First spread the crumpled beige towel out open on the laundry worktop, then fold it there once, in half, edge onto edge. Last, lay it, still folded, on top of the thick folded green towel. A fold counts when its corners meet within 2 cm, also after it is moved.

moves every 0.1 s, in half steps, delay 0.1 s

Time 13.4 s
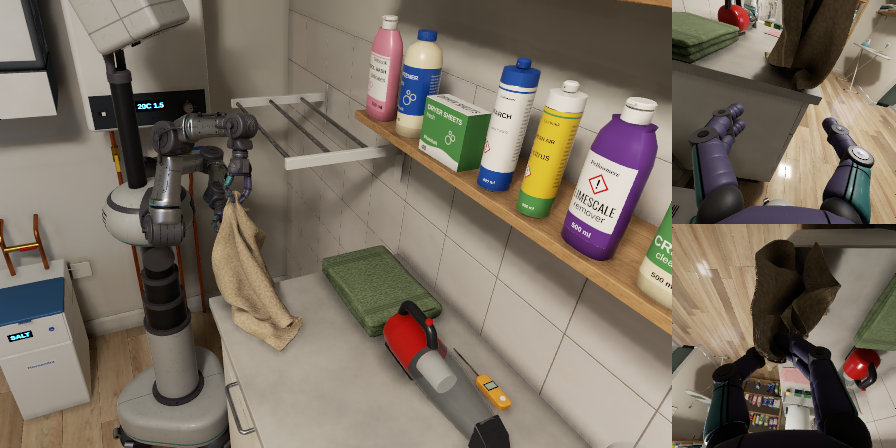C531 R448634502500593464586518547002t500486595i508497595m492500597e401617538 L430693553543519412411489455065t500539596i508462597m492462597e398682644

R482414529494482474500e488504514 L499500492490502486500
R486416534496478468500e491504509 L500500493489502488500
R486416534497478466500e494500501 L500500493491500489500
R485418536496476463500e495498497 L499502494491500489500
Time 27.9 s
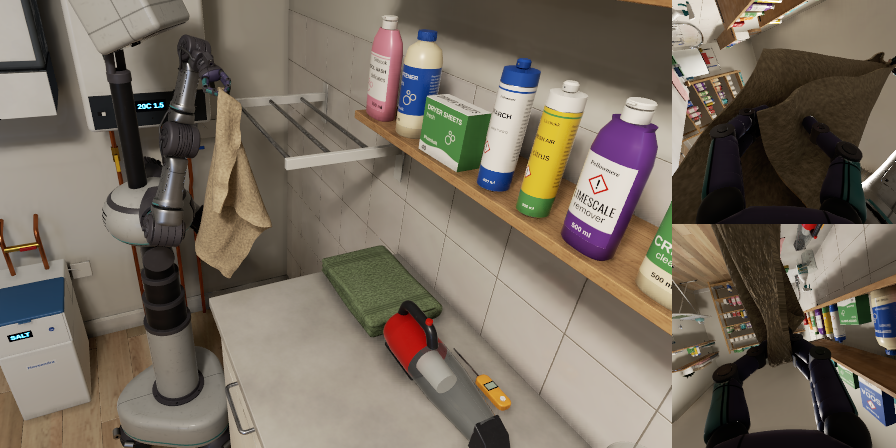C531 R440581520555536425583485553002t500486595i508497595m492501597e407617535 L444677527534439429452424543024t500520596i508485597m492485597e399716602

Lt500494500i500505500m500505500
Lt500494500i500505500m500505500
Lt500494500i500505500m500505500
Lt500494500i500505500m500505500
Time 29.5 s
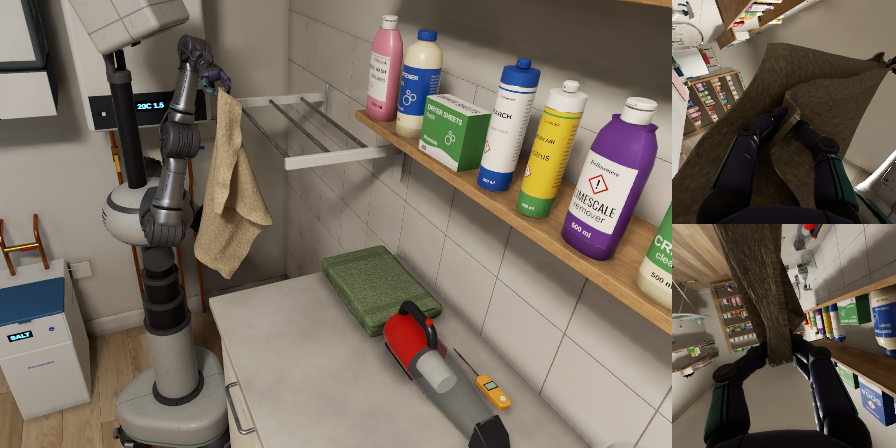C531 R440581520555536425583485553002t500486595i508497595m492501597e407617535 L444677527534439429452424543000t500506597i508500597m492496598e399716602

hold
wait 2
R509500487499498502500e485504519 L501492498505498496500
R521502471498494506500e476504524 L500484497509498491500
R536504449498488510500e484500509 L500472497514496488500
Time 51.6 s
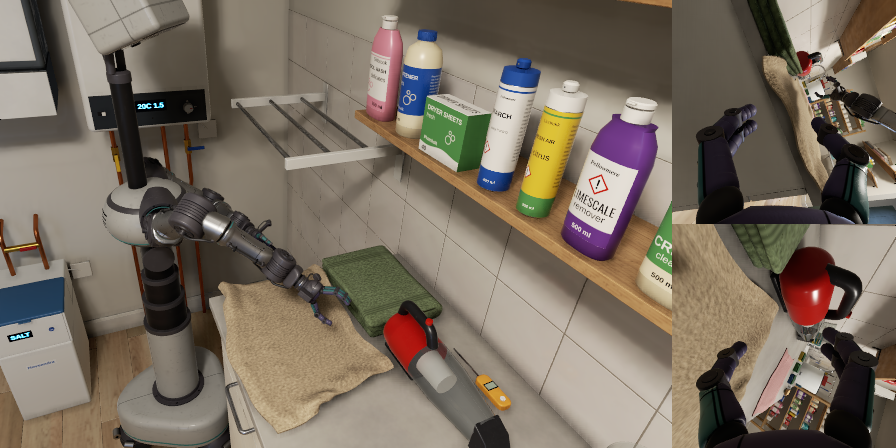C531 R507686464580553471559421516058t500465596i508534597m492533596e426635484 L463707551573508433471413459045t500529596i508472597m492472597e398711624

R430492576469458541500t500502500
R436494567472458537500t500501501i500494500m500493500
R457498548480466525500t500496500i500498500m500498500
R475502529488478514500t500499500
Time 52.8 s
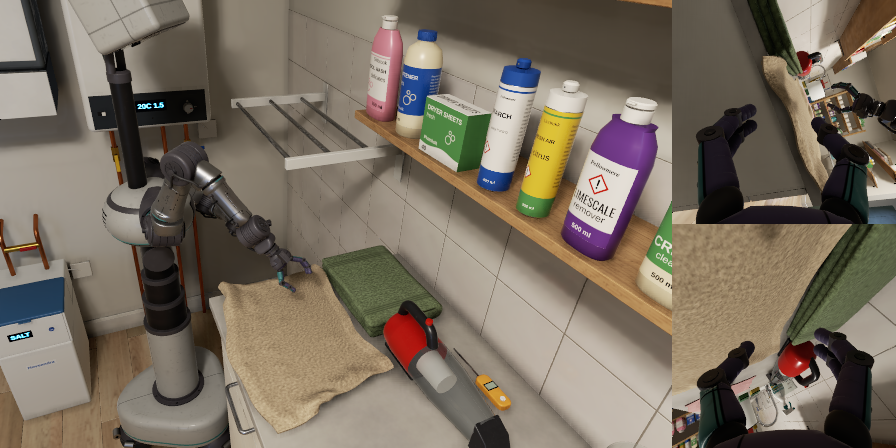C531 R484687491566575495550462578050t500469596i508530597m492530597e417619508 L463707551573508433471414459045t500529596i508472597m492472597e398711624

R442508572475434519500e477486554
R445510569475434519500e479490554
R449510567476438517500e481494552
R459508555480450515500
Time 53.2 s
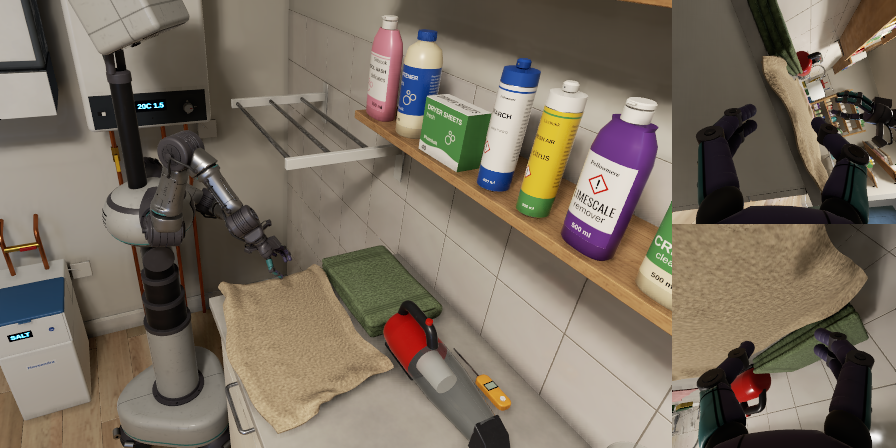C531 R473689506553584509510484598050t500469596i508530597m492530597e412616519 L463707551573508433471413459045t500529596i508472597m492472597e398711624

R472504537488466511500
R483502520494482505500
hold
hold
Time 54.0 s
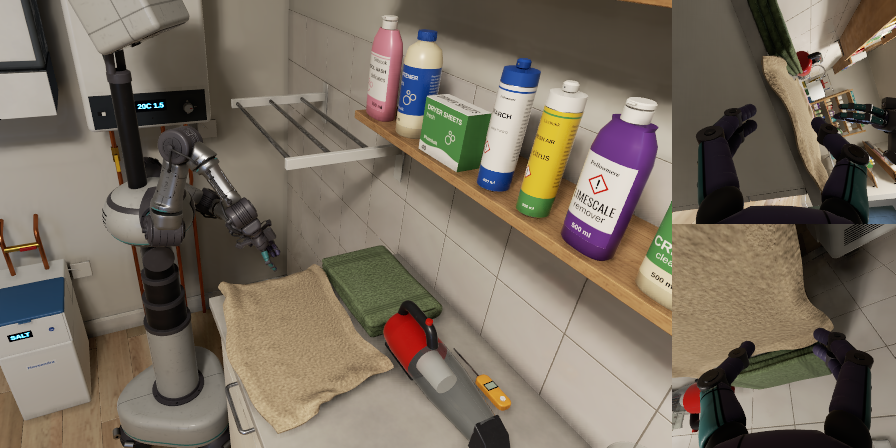C531 R468691512544589508492495600045t500471596i508527597m492528597e411617527 L463707551573508433471413459045t500529596i508472597m492472597e398711624

R488524514465484519500t500504500i500495500m500495500
R487528518457482523500t500505500e514532585
R486532520454480524500t500506500i500496500m500496500e511538578
R486534517454480524500t500501500i500499500m500499500e510540570
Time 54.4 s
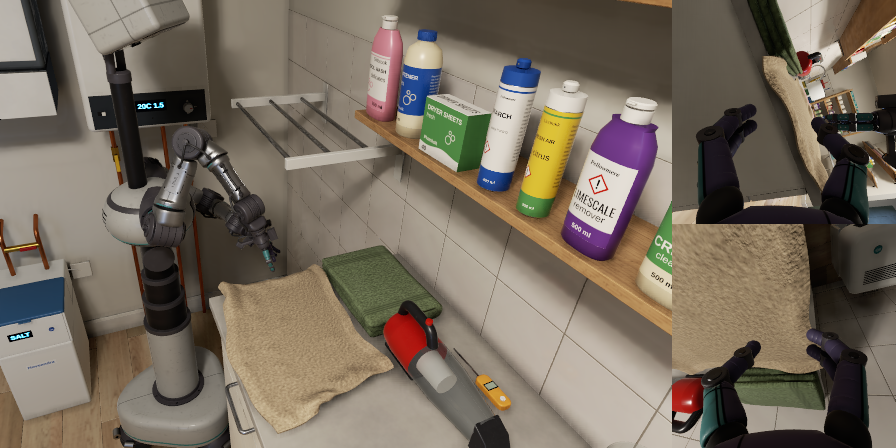C531 R465697516529594484478523595035t500476596i508523597m492523597e414623543 L463707552573508433471413459045t500529596i508472597m492472597e398711624

R487536515455482522500t500504499i500497500m500497500e508534552
R489538512463484518500t500499500i500501500m500500501e514526529
R493538507475488512500i500501500m500500501e520520517
R497538500487494505500t500499500i500501500m500501500e527516507
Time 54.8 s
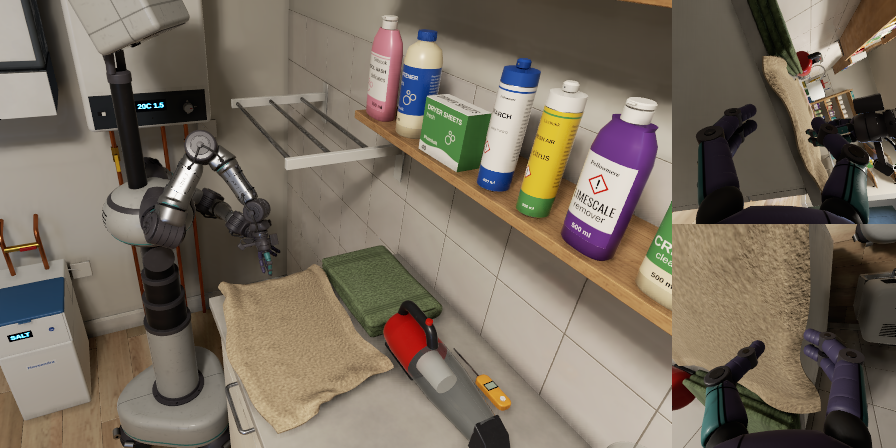C531 R463706518519590462463543582033t500477596i508522597m492522597e417629551 L463707551573508433471413459045t500529596i508472597m492472597e398711624

R500536497495498504500e528514498
R500528497e523510494
R501518498t500502500i500498500m500498500e516506494
Rt500505500i500495500m500495500e508500496
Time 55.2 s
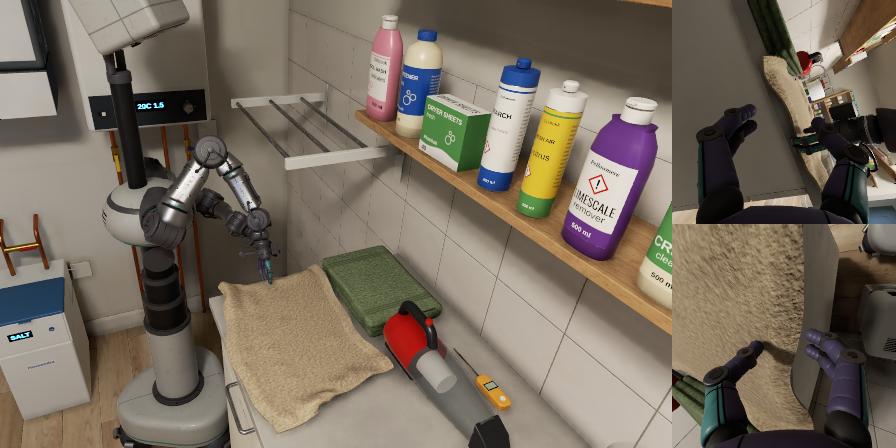C531 R463712517518590460461544581034t500477596i508522597m492522597e422631551 L463707552573508433471413459045t500529596i508472597m492472597e398711624

hold
R498496499t500505500i500495500m500495500
R498496499t500505500i500495500m500495500
R500496500t500505500i500495500m500495500
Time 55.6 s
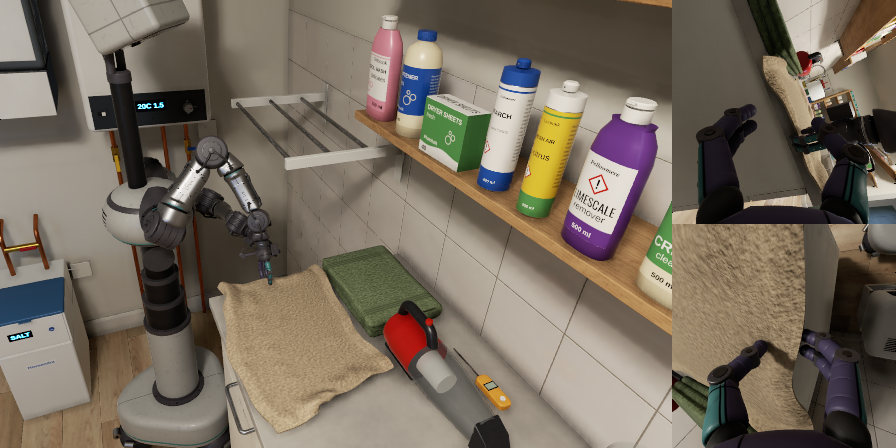C531 R463712517518590460461544581023t500482596i508517597m492516597e422631550 L463707552573508433471413459045t500529596i508472597m492472597e398711624

R500496500t500505500i500495500m500495500
R500496500t500505500i500495500m500495500
R500496500t500505500i500495500m500495500e500494493
R500496500t500505500i500495500m500495500e500494493
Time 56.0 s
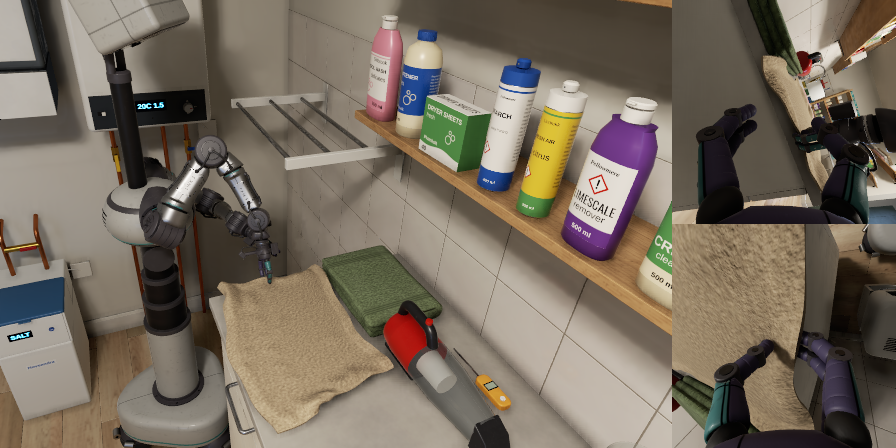C531 R463711517518590460461544581013t500487596i508511597m492511597e422630550 L463707552573508433471413459045t500529596i508472597m492472597e398711624

Rt500505500i500495500m500495500e499496494
Rt500505500i500495500m500494500
Rt500506500i500495500m500494500
Rt500506500i500495500m500494500
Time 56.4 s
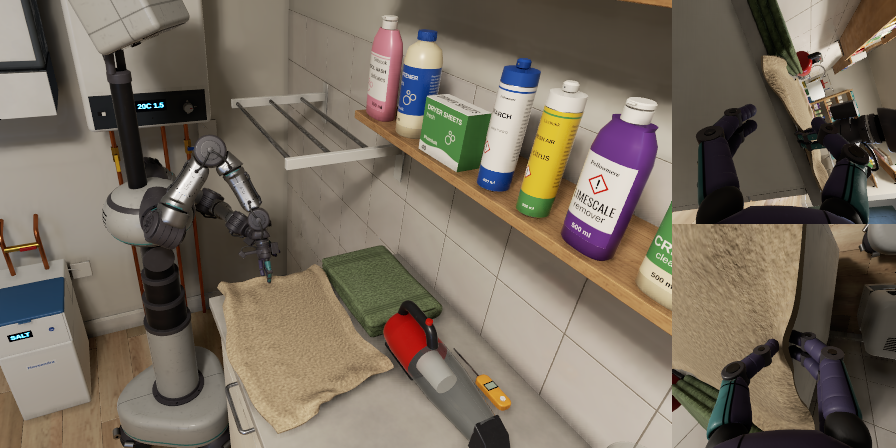C531 R463711517518590460461544581003t500492597i508506597m492505597e422630549 L463707551573508433471413459045t500529596i508472597m492472597e398711624

Rt500506500i500494500m500494500
Rt500505499i500494499m500493499
Rt500503498i500492499
Rt500510496i500493497m500492497
Rt500518491i500487493m500487493
Rt500525485i500483489m500483489
Rt500526484i500482489m500482489
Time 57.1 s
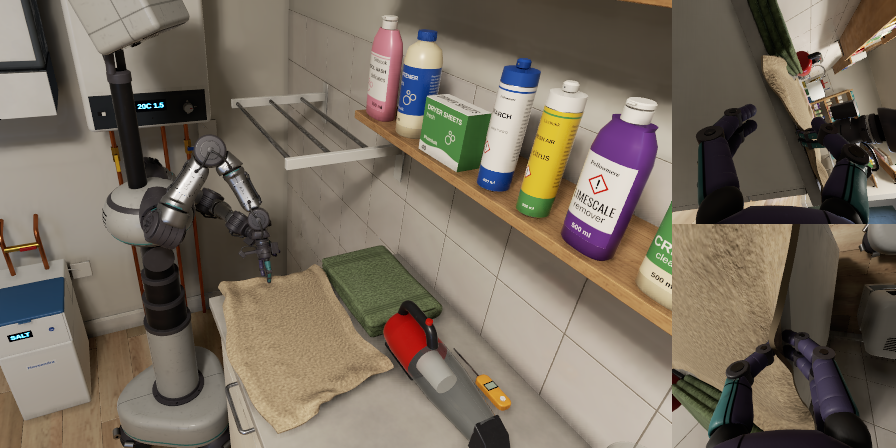C531 R463711517518590460461544581000t500494597i508503598m492501597e422630549 L463707551573508433471413459045t500529596i508472597m492472597e398711624

R500500500
R497498505508500503500m500483489
R492494514515500506500
R487490525528502512500t500523485
R483486535536502518500
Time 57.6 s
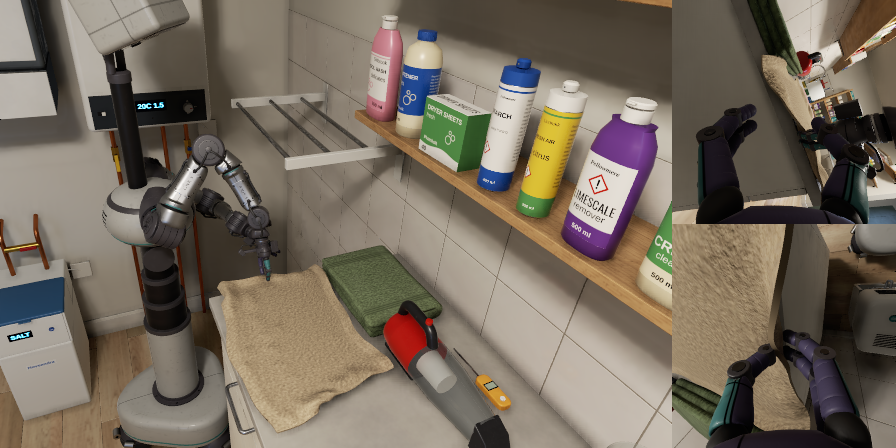C531 R462709521514595471460532586000t500494597i508504598m492501597e422626543 L463707552573508433471413459045t500529596i508472597m492472597e398711624

R483484532541500521500
R487484525544500521500
R495484511546500522500m500484490
R500484497544500521500
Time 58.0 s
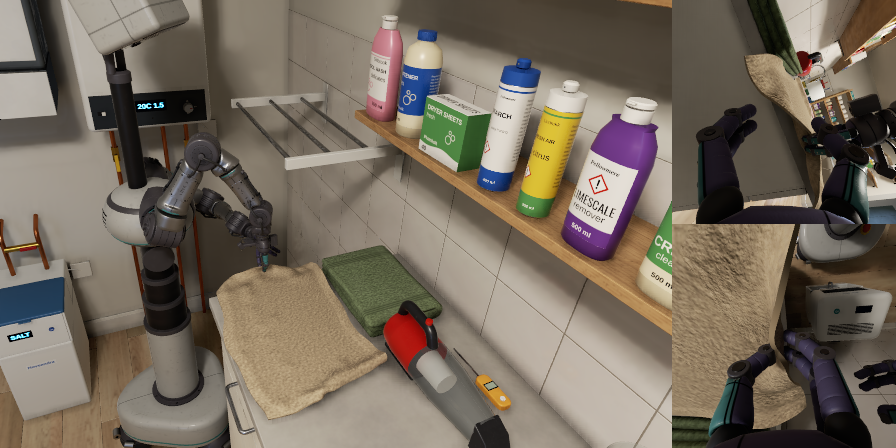C531 R459706526499600503458497591000t500494597i508504598m492500597e424621523 L463707552573508433471413459045t500529596i508472597m492472597e398711624

R505484489544500521500
R508484486541500521500
R510486478536500518500
R513488470530500513500e513524443
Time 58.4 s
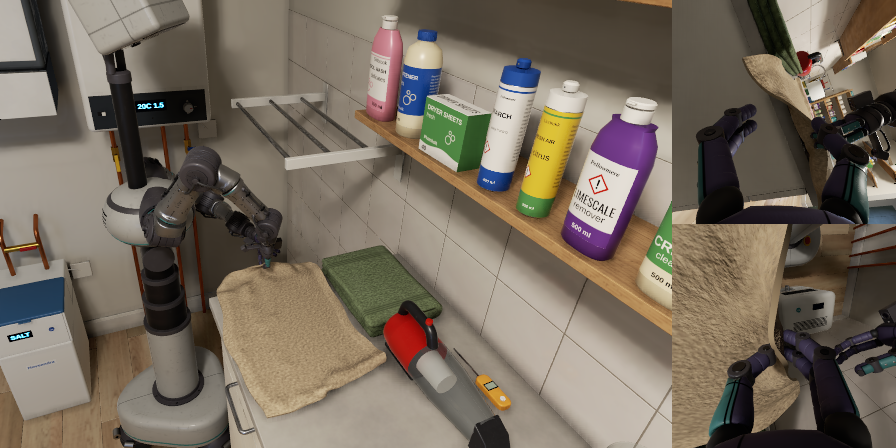C531 R460703524485593533461463584000t500494597i508504598m492500597e427625503 L463707551573508433471413459045t500529596i508472597m492472597e398711624

R519490459520500509500
R526492450513500506500
R527494443507500505500
R530496440
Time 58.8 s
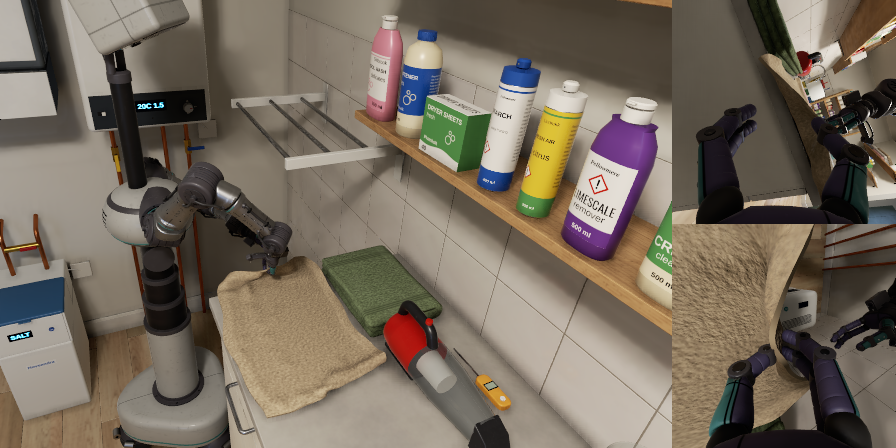C531 R465701513480588544463452580000t500494597i508504598m492500597e429630494 L463707551573508433471413459045t500529596i508472597m492472597e398711624

R532498440497498498500
R534498438492496494500
R532498437490496493500
R532498437490496493500
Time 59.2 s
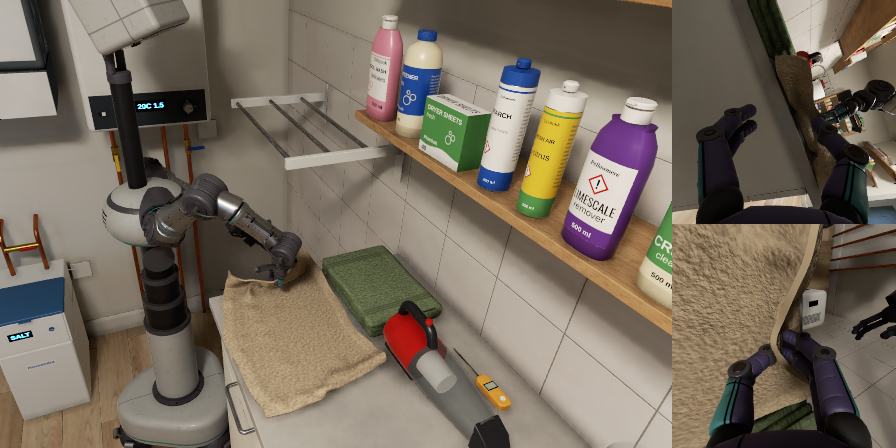C531 R472701499481590539460457581000t500494597i508504598m492500597e432635491 L463707551573508433471413459045t500529596i508472597m492472597e398711624

R532500440489496492500
R529500445489498492500
R521500459492498494500
R514498473495498497500
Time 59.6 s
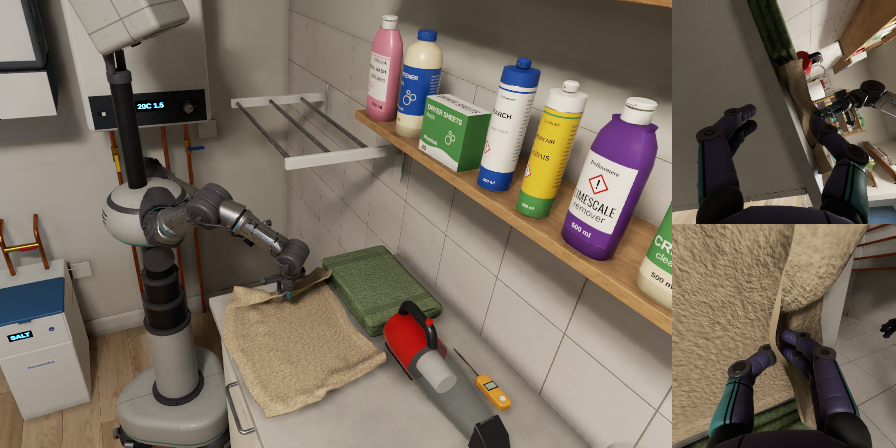C531 R478701488485594532456465583000t500494597i508504598m492500597e435639488 L463707551573508433471413459045t500529596i508472597m492472597e398711624

R508498486
hold
hold
hold
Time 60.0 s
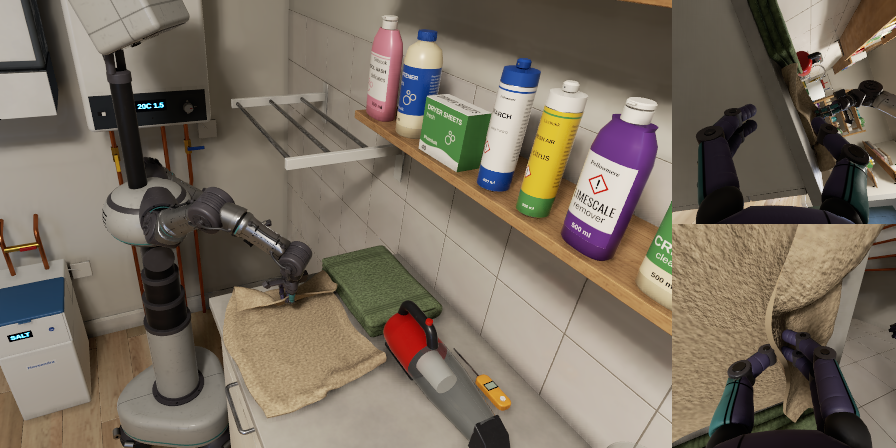C531 R479701486486594531456466583000t500494597i508504598m492500597e435640488 L463707551573508433471413459045t500529596i508472597m492472597e398711624

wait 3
R503498495497496500500
R509498487493492503500
R514498476489486505500
R520498465484482506500
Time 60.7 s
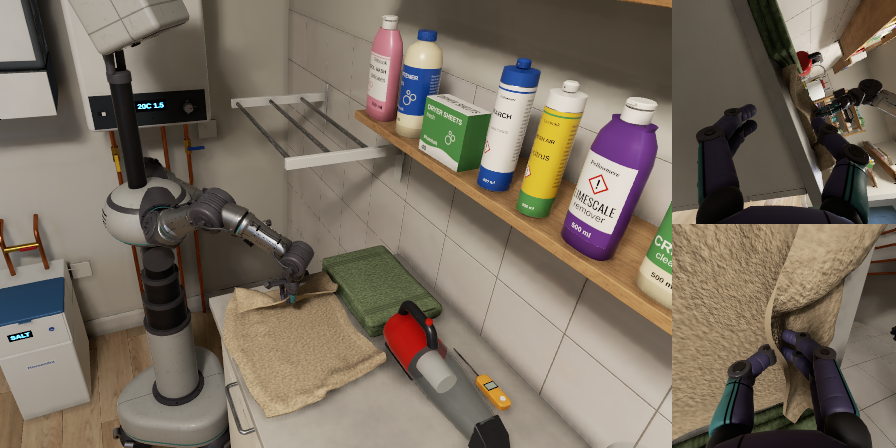C531 R480700484483595527453468582000t500494597i508504598m492500597e438643489 L463707551573508433471413459045t500529596i508472597m492472597e398711624

R525496457479480505500
R528496453478480504500
R527498451477482498500
R526500450474488492500
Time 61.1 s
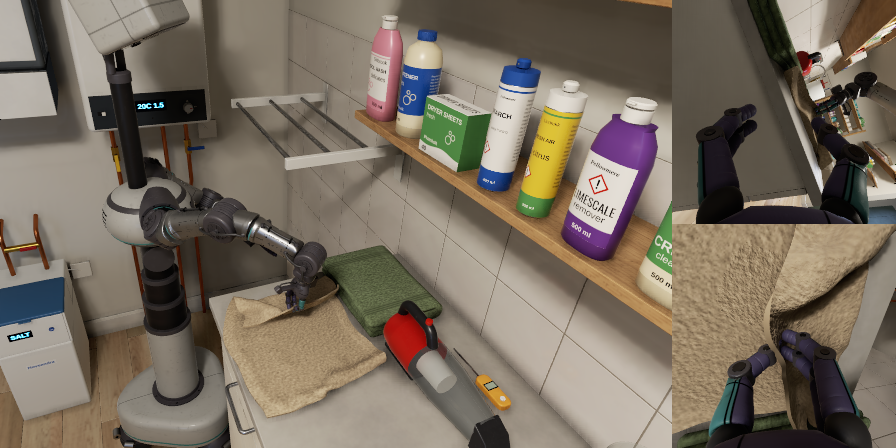C531 R485700474477597510442478579000t500494597i508504598m492500597e445652491 L463707551573508433471413459045t500529596i508472597m492472597e398711624

R525500447474492484500
R528500446476496478500
R527502448476498478500
R522502454478498480500
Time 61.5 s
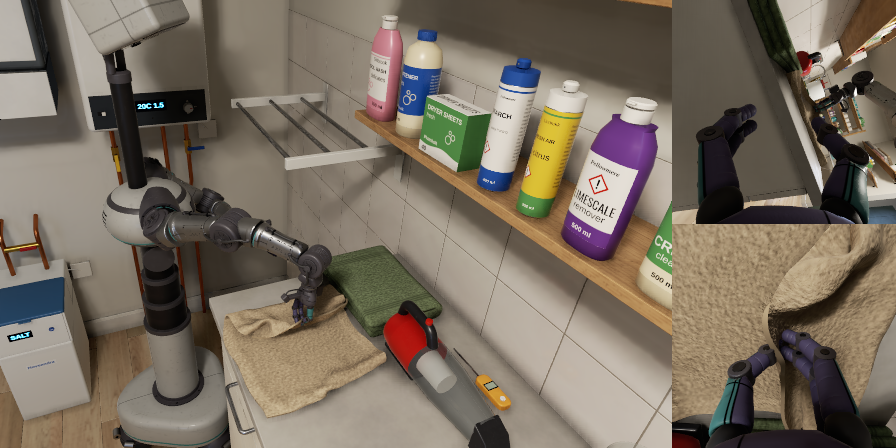C531 R491700462489599490437500578000t500495597i508504598m492500597e446656490 L463707551573508433471413459045t500529596i508472597m492472597e398711624

R516500467484498484500
R510500478490498490500
R505500489
R502500497
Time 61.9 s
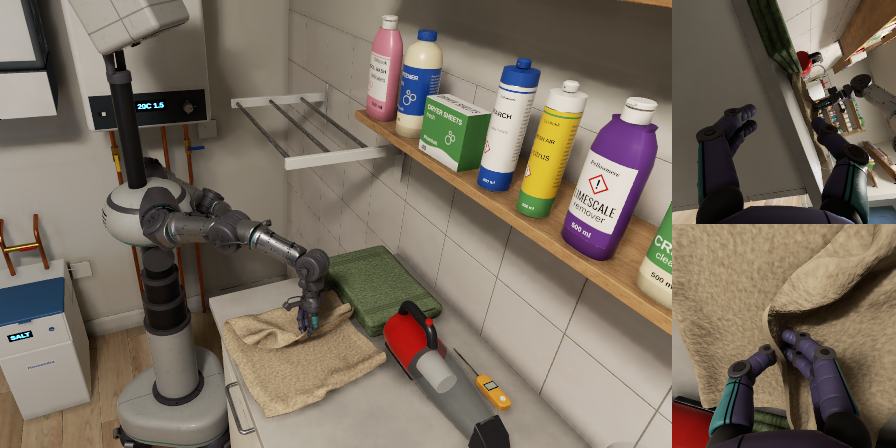C531 R494701455498598479436515576000t500495597i508504598m492500597e446656490 L463707551573508433471413459045t500529596i508472597m492472597e398711624

hold
hold
R501498496499502494500
R505494489498504489500
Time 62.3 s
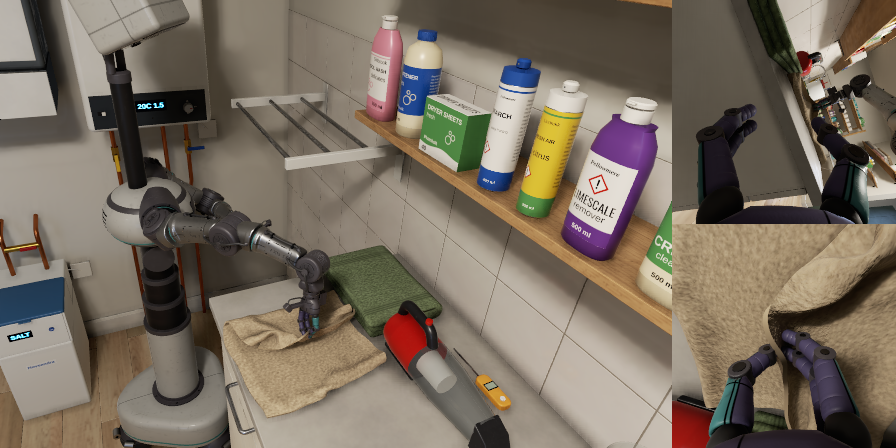C531 R494701455498598479437515576000t500495597i508504598m492500597e445656489 L463707551573508433471413459045t500529596i508472597m492472597e398711624

R509490480497506483500
R513490470494506477500
R517492465492508473500
R518492461493508471500
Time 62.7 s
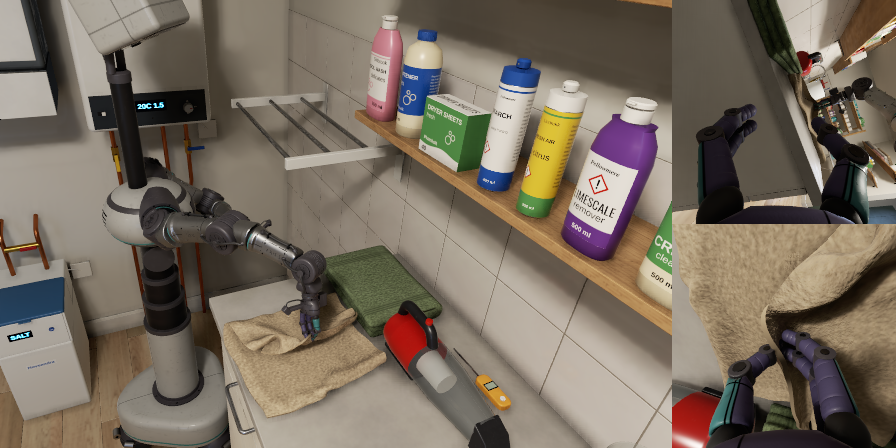C531 R497699450512596476443527578000t500495597i508504598m492500597e443654487 L463707551573508433471413459045t500529596i508472597m492472597e398711624

R519494459493506471500
R519498459492504473500
R518502464493502475500
R516504467493502478500
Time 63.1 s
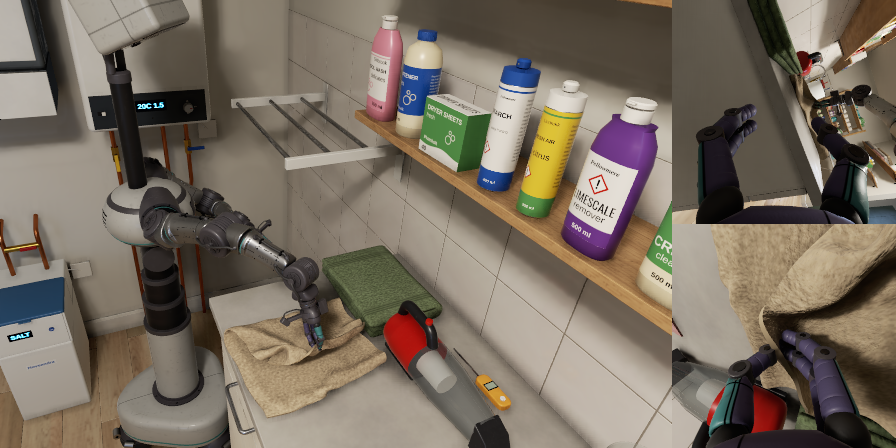C531 R501698441530590469453542578000t500495597i508504598m492500597e441655483 L463707551573508433471413459045t500529596i508472597m492472597e398711624

R513504475494500484500
R509502484498500489500
R503500492499500494500
hold
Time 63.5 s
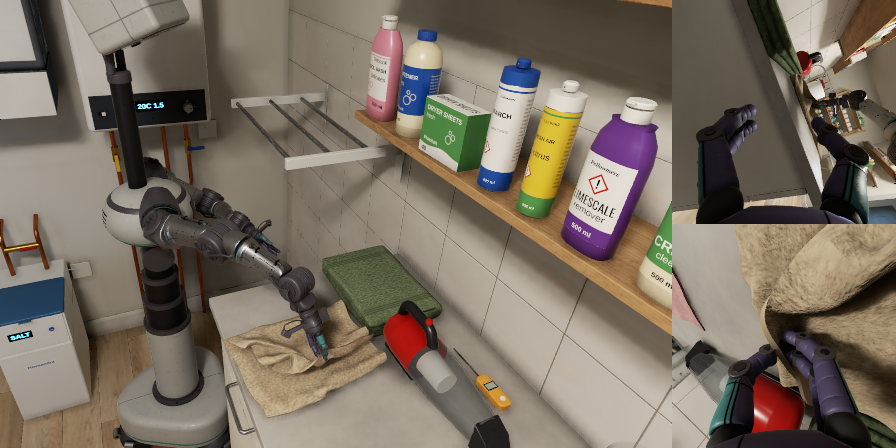C531 R503699436539586467459549577000t500495597i508504598m492500597e441658482 L463707551573508433471413459045t500529596i508472597m492472597e398711624

R500498500
hold
hold
hold
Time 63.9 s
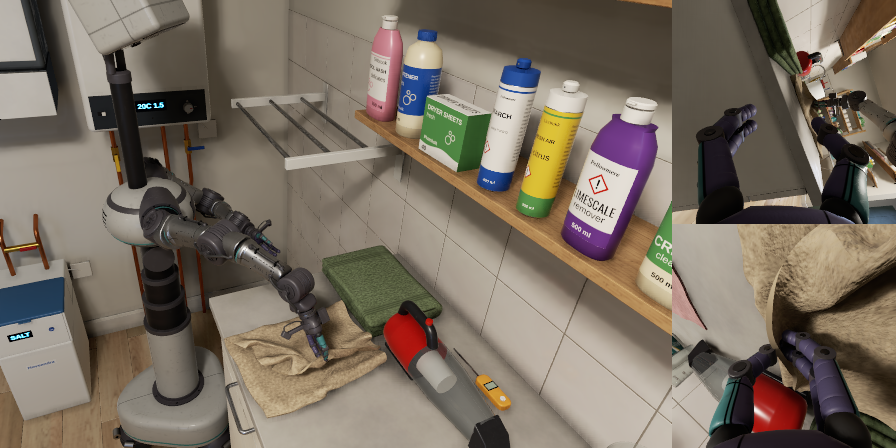C531 R503699436539586466459549577000t500495597i508504598m492500597e441658482 L463707551573508433471413459045t500529596i508472597m492472597e398711624

hold
R502502497500500497500
R503506492498500496500
R506510487496500495500
R507512483494500491500
R507514480495500489500
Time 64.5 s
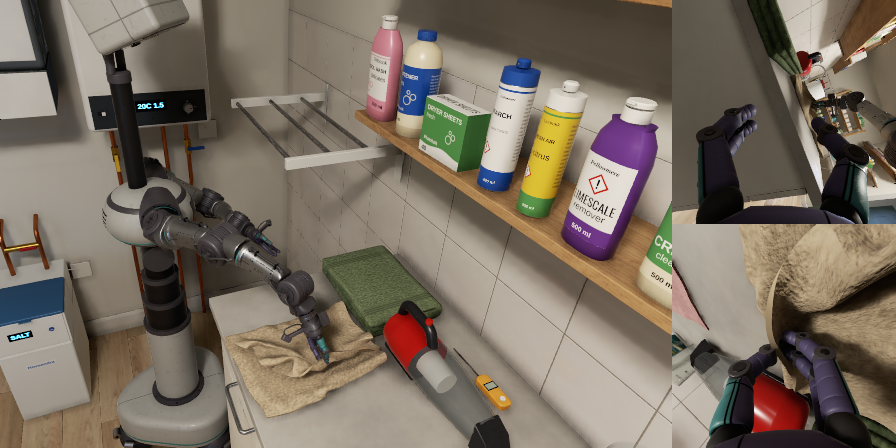C531 R505700434542584465460552576000t500495597i508504598m492500597e441660481 L463707551573508433471413459045t500529596i508472597m492472597e398711624

R507514480495500489500
R507512483496500492500
R505506489496500495500
hold
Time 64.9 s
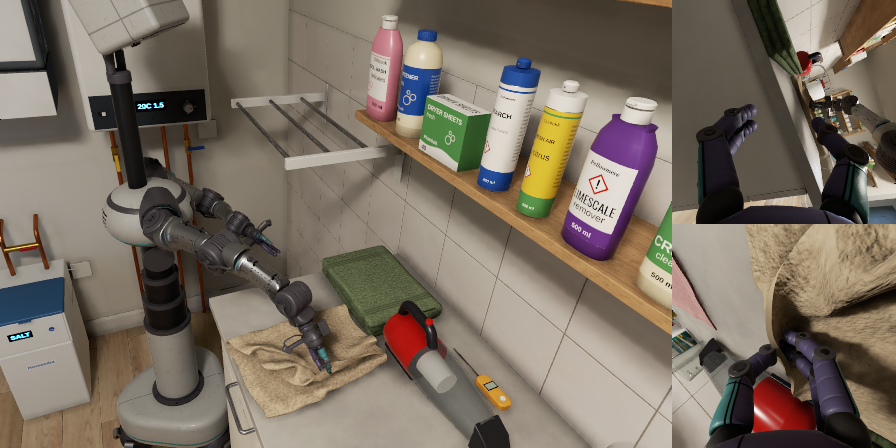C531 R506703430547579462464557574000t500495597i508504598m492500597e441665480 L463707551573508433471413459045t500529596i508472597m492472597e398711624

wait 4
Rt500519488i500485491m500487492
Rt500505495i500498496m500500497
R501498498498500499500t500488499i500513499m500516500
Rt500482500i500518500m500520500
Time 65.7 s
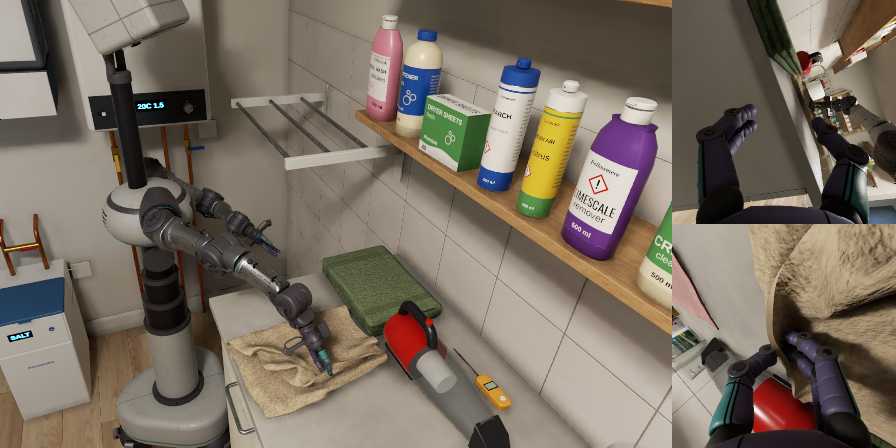C531 R506703430548579461464558573001t500493596i508506596m492504597e441665480 L463707551573508433471413459045t500529596i508472597m492472597e398711624

R500496497498498499500t500480500i500519500m500521500
R500496497t500489500i500511500m500513500
R501496498500500497500m500505500
R501496498i500501500
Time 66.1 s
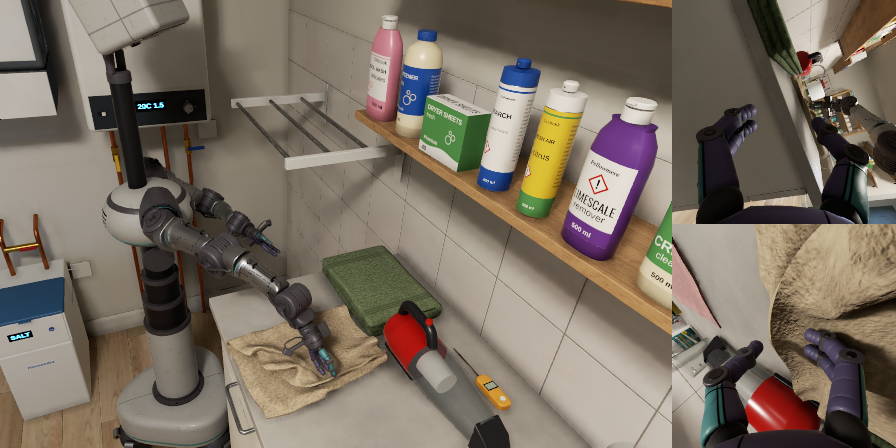C531 R506703429549578461464559572035t500476596i508523597m492523597e441665480 L463707551573508433471413459045t500529596i508472597m492472597e398711624

R500494500498500499500t500501500i500499500
R498494499498500499500
R496484502
R491474506502502501500
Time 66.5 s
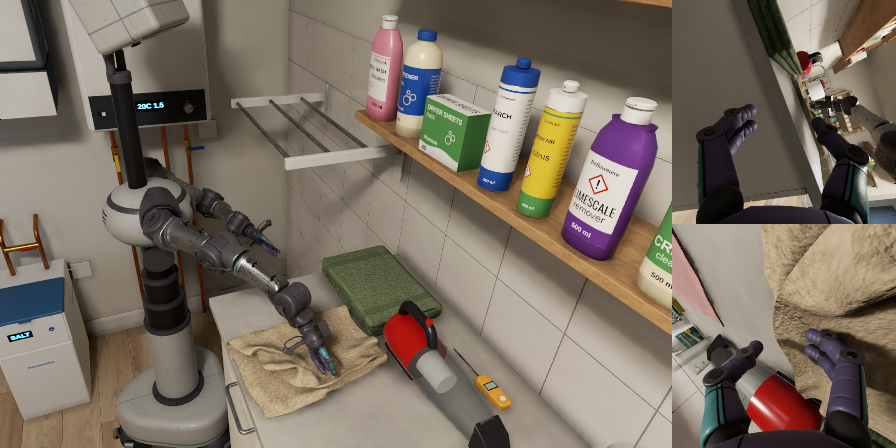C531 R506701429550577460465560572034t500477596i508522597m492522597e441663479 L463707551573508433471413459045t500529596i508472597m492472597e398711624

R482462512508506503500
R470456518511512505500
R454460524516518509500
R438466525522522510500e470426515
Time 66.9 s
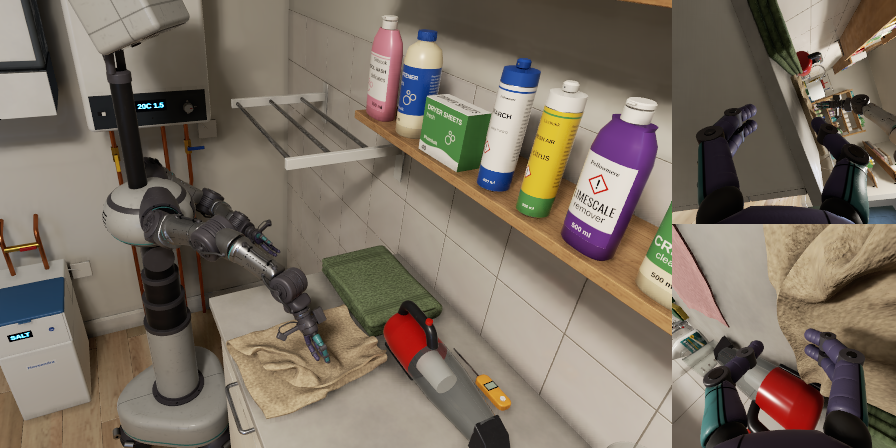C531 R500693433544582463469553579034t500477596i508522597m492522597e436650480 L463707551573508433471413459045t500529596i508472597m492472597e398711624

R433474526524524512500
R436480526524524512500
R449486520519520508500
R466490513511512505500
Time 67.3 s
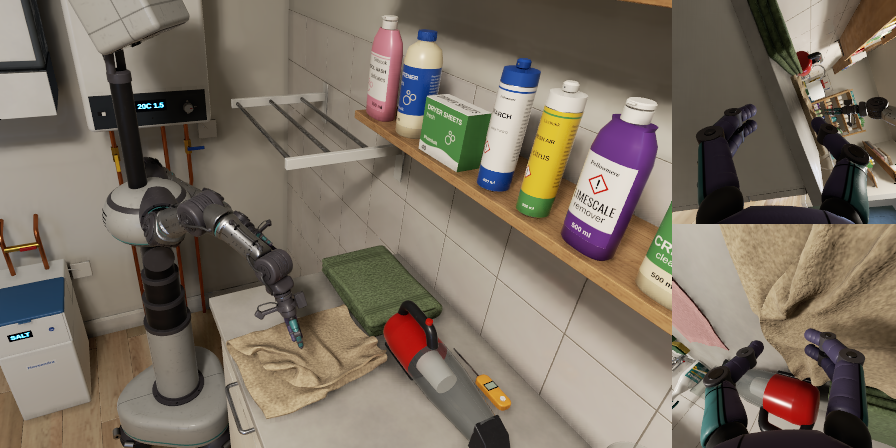C531 R487688438532590471480537591034t500477596i508522597m492522597e430638484 L463707551573508433471413459045t500529596i508472597m492472597e398711624

R483496507506506502500
hold
R500500500
hold
R500500500502500501500t500499500i500501500m500501500
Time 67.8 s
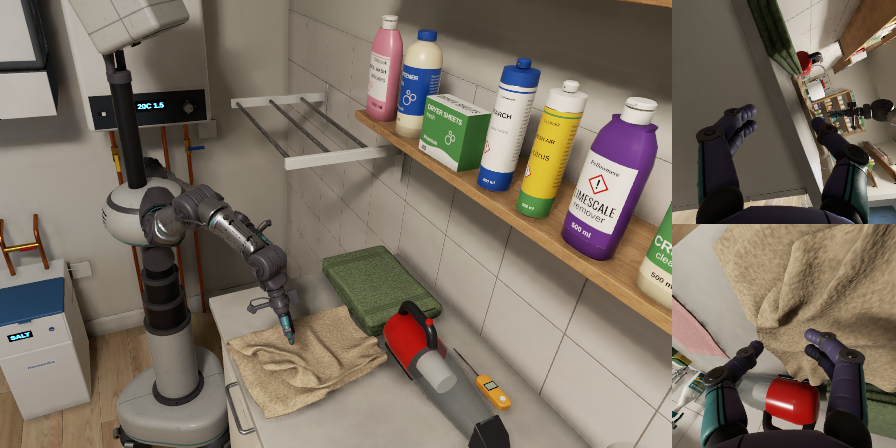C531 R485688439530591472483534592034t500477596i508522597m492522597e428636484 L463707551573508433471413459045t500529596i508472597m492472597e398711624

R494508498507506505500
R486518495513512506500e510512497
R474532489523522509500e511522488
R466546486531530512500e512534479
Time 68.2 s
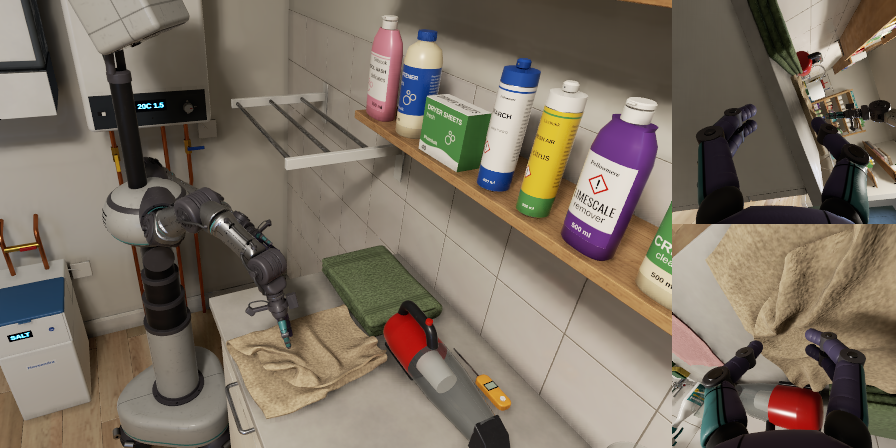C531 R481692438524595479490523597035t500476596i508523597m492523597e430639483 L463707552573508433471413459045t500529596i508472597m492472597e398711624

R466552486531530512500e512538476
R472552490525526510500
R482548495515516506500
R491540496508506503500
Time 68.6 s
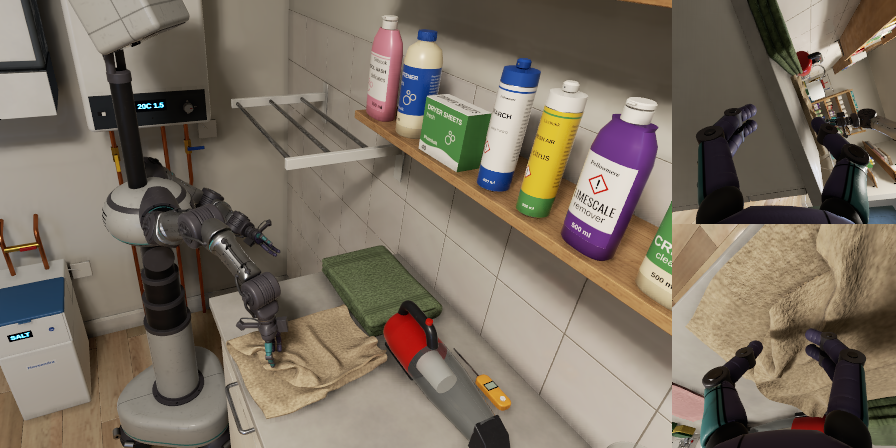C531 R475703436515599494507505600035t500476596i508523597m492523597e432647478 L463707551573508433471414459045t500529596i508472597m492472597e398711624

R497528498
R500518500t500501500i500498500m500498500
Rt500505500i500495500m500495500
R499502502
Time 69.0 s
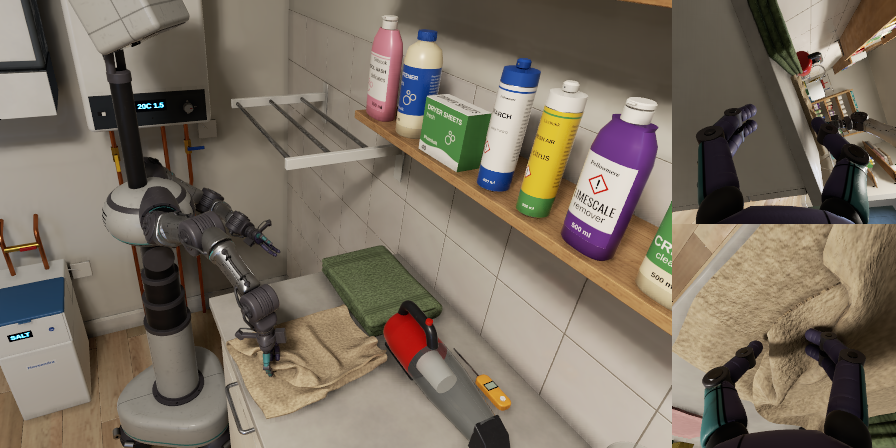C531 R475708436515599495508504600033t500477596i508522597m492522597e432649477 L463707551573508433471413459045t500529596i508472597m492472597e398711624

Rt500505500i500495500m500494500
Rt500505500i500495500m500494500
Rt500505500i500495500m500494500
Rt500505500i500495500m500494500
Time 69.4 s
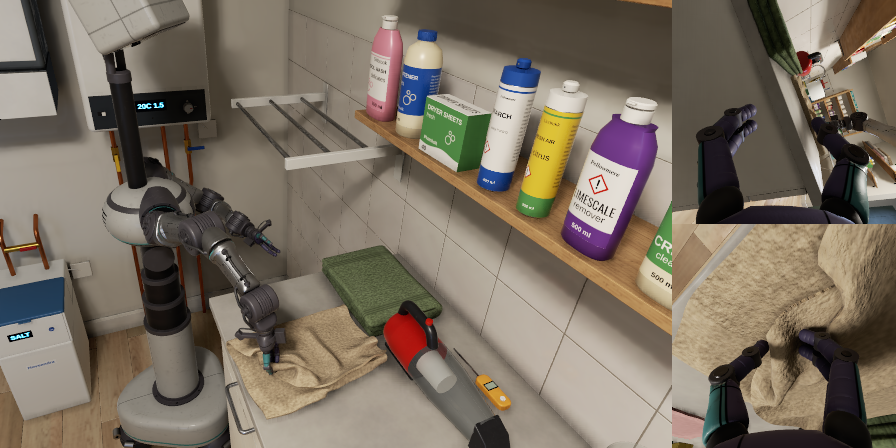C531 R475708436515599495508504600021t500484596i508516597m492516597e432649477 L463707551573508433471413459045t500529596i508472597m492472597e398711624

Rt500505500i500495500m500494500
Rt500505500i500494500m500494500
Rt500505500i500494500m500494499
Rt500505500i500494500m500493499
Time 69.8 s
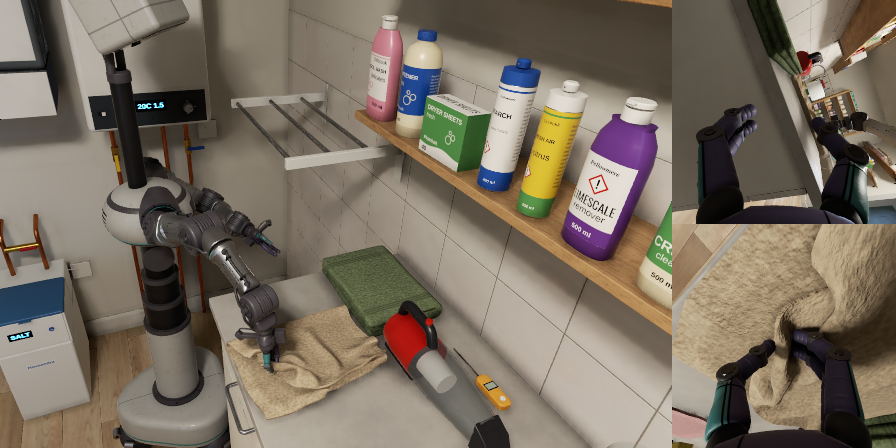C531 R475708436515599495508504600010t500489596i508511597m492510597e432649477 L463707551573508433471413459045t500529596i508472597m492472597e398711624

Rt500505500i500494499m500493499
Rt500505500i500493500
Rt500506500m500494500
Rt500507499i500493499m500493499
Rt500503499i500491499m500492499
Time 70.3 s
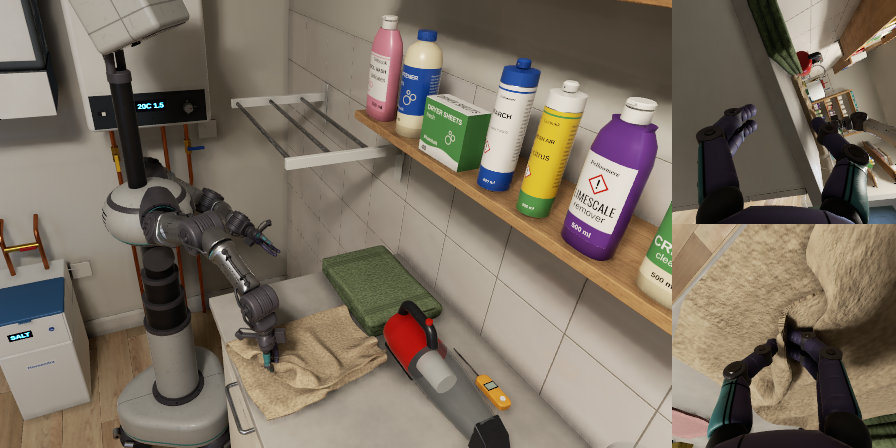C531 R475708436515599495508504600005t500491598i508508599m492507598e432649477 L463707551573508433471413459045t500529596i508472597m492472597e398711624

Ri500490498m500491498
Rt500506497i500494497m500494497
Rt500516493i500489494m500489494
Rt500523488i500484491m500484491
Rt500526484i500480488m500481488
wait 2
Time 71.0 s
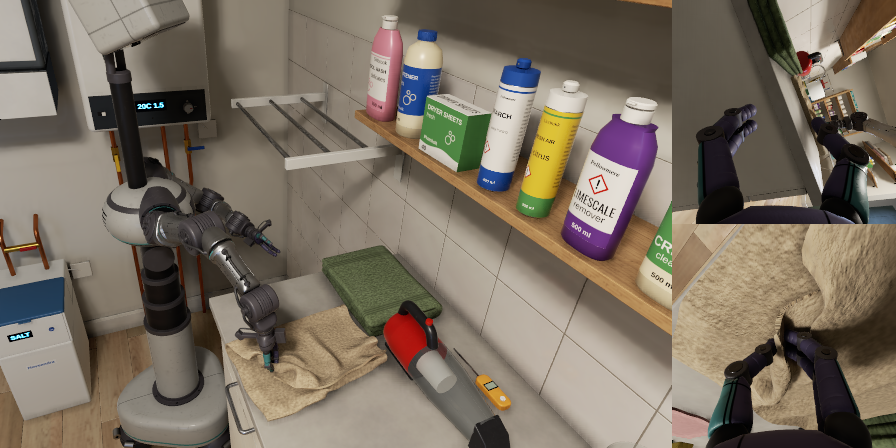C531 R475708436515599495508504600002t500492597i508505598m492505598e432649477 L463707551573508433471413459045t500529596i508472597m492472597e398711624

R500492497500502500500i500481489m500481489
R499482494
R499472487496502499500
R499464480489502495500
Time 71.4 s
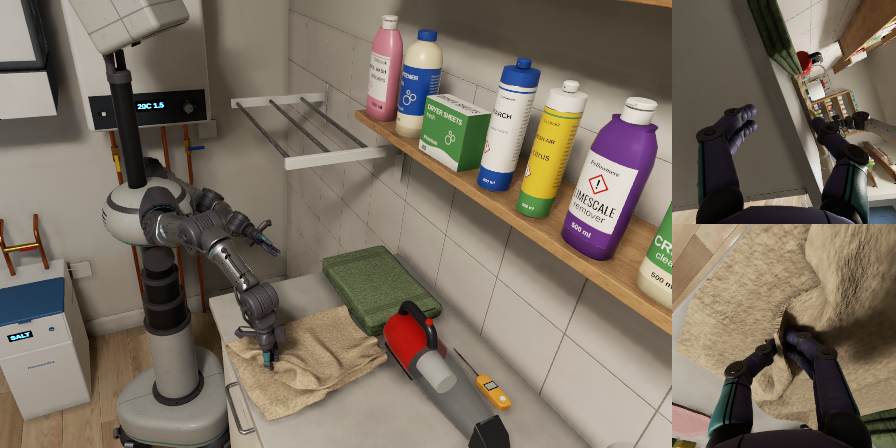C531 R475704435515599493509505599002t500492597i508505598m492505598e432648477 L463707551573508433471413459045t500529596i508472597m492472597e398711624

R497464473483502493500
R497470469480500491500
R497478473483500493500e500488510
R498484482486502495500e505492511
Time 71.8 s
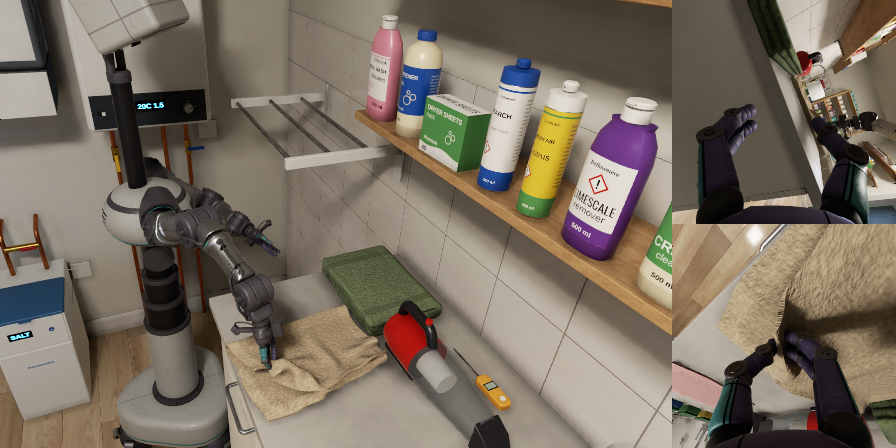C531 R474698429520596481510517598002t500492597i508505598m492505598e431645478 L463707551573508433471414459045t500529596i508472597m492472597e398711624

Re503496507
R500498497
hold
hold
hold
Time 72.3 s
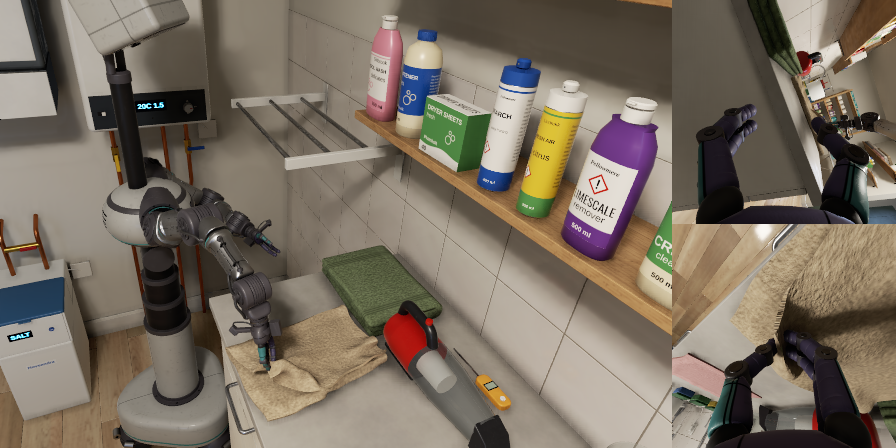C531 R474697427521595477511521597002t500492597i508505598m492504598e431644479 L463707551573508433471413459045t500529596i508472597m492472597e398711624

hold
R500494500496500499500
R498490499490498500500
R497484500482498502500
R497480500474498502500
R497476500470498501500
